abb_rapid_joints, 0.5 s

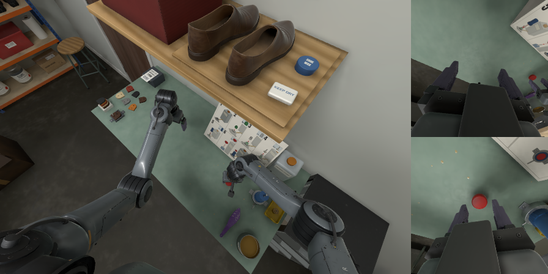R joints 51 7 -95 57 -59 -26 114, 427 -40 25, 0 0 -100, 34 -94 0, 57. L joints 23 4 7 80 2 -103 -10, 553 326 208, 0 0 -100, 0 -100 0, 94. Torso joints 703. Base. Camera 217 23 935, 40 16 -90, 37 -93 0
T_ROB_R: MoveAbsJ [51.1,7.4,-95.2,57.1,-59.0,-26.2,114.3], vmax, fine, tool0;
T_ROB_R: g_MoveTo 57.1;
T_ROB_L: MoveAbsJ [22.5,3.6,7.4,80.4,2.0,-103.2,-10.2], vmax, fine, tool0;
T_ROB_L: g_MoveTo 94.0;
Set_torso [702.8];
Set_base [0.0,0.0,0.0];

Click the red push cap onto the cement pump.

T_ROB_R: MoveAbsJ [50.7,7.1,-95.4,56.3,-58.1,-26.2,113.7], vmax, fine, tool0;
Set_base [0.0,-0.2,0.0];
